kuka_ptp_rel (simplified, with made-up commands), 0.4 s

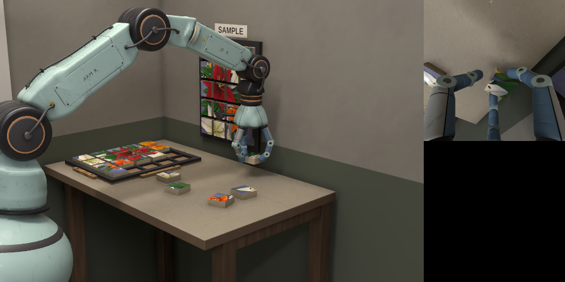R joints 7 42 64 3 64 -13, 600 -76 62, -1 2 -100, 100 8 -1, 51, tips 0 -32 146, 31 16 146, -31 16 146. Torso joints 208. Base. Camera -568 -1232 542, 64 72 -26, 75 -67 -1

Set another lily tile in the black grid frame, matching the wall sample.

PTP_REL {A1 -9.03, A2 -4.05, A3 5.32, A4 2.31, A5 1.36, A6 9.14}
GRIP(36.7)
